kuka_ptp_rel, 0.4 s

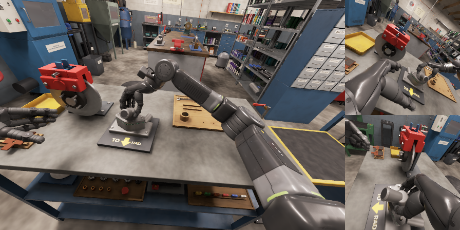R joints 93 34 -60 81 92 -71 15, 609 -82 115, -21 33 -92, 82 58 2, 44, tips 15 16 124, 21 75 126, 4 75 126, -12 68 122, -27 70 109. L joints 52 33 -5 114 76 -78 67, 533 136 183, -4 -93 -37, -100 1 9, 96, tips 15 12 123, 21 -106 124, 4 -106 125, -13 -107 122, -28 -104 102. Torso joints 150. Base. Head -26 28. Camera 187 -39 436, 68 -39 -62, -42 -90 9

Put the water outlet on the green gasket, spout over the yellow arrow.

R: PTP_REL {A1 -0.08, A2 0.05, A3 -0.01, A4 0.12, A5 -0.04, A6 0.06, A7 0.04}
R: GRIP(44.2)
R: SET_thumb({thumb_x -0.5, thumb_y -21.1, thumb_z 4.0})
R: SET_index({index_x 0.2, index_y 13.2, index_z 2.8})
R: SET_middle({middle_x -0.6, middle_y 9.6, middle_z 2.6})
R: SET_ring({ring_x 0.0, ring_y 0.9, ring_z 0.0})
